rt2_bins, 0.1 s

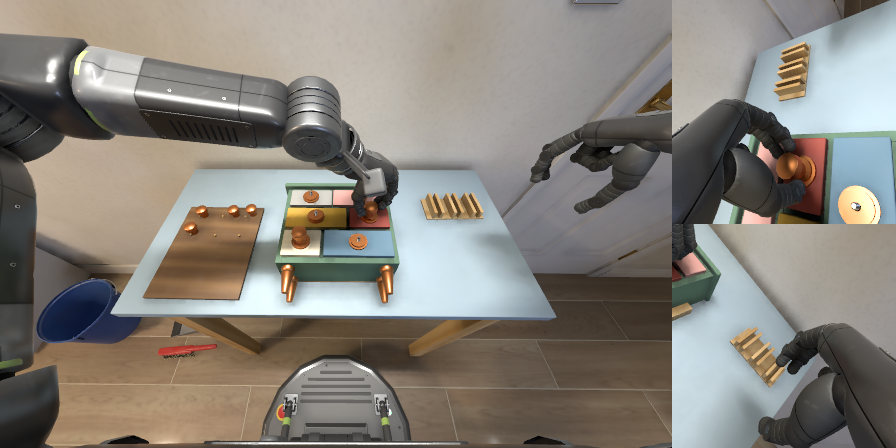R 381 -345 229, 0 0 -100, 94 33 0, 55, tips 15 12 125, 24 81 125, 6 82 125, -10 40 66, -22 39 59. L 429 -70 136, 0 0 -100, -53 85 0, 30, tips 15 -25 125, 24 -69 126, 6 -69 125, -10 -40 65, -22 -40 58. Base. Head 0 46. Camera 133 -2 469, 60 0 -80, 0 -100 0

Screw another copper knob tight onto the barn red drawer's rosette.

0 128 128 128 128 128 128 110 128 128 128 128 128 128 128 128 128 128 128 128 128 128 128 127 128 128 128 128 166 175 128 128 128 128 128 128 128 128 128 128 128 128 128 128 128 128 128 128 128 128
